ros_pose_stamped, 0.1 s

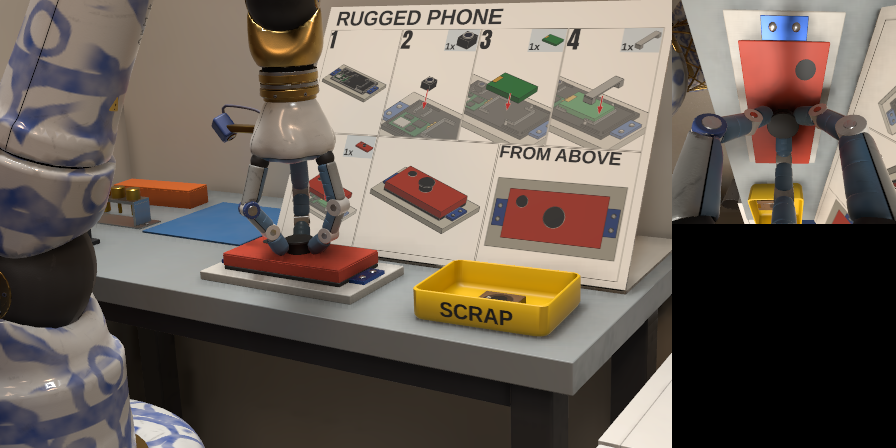R 404 -89 42, 0 0 -100, 72 -69 0, 24, tips 0 -21 145, 17 10 145, -17 10 145. Camera -544 -471 329, 91 33 -26, 32 -94 -6
pose: {position: {x: 0.4036, y: -0.0892, z: 0.0418}, orientation: {x: 0.920, y: 0.392, z: 0.001, w: 0.001}}
gripper: {position: 0.0244}
thumb: {thumb_x: 0.0000, thumb_y: -0.0214, thumb_z: 0.1451}
index: {index_x: 0.0171, index_y: 0.0097, index_z: 0.1452}
middle: {middle_x: -0.0171, middle_y: 0.0097, middle_z: 0.1450}

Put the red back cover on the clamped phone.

pose: {position: {x: 0.4033, y: -0.0903, z: 0.0429}, orientation: {x: 0.920, y: 0.392, z: 0.001, w: 0.004}}
gripper: {position: 0.0214}
thumb: {thumb_x: 0.0000, thumb_y: -0.0225, thumb_z: 0.1453}
index: {index_x: 0.0182, index_y: 0.0097, index_z: 0.1454}
middle: {middle_x: -0.0181, middle_y: 0.0097, middle_z: 0.1452}
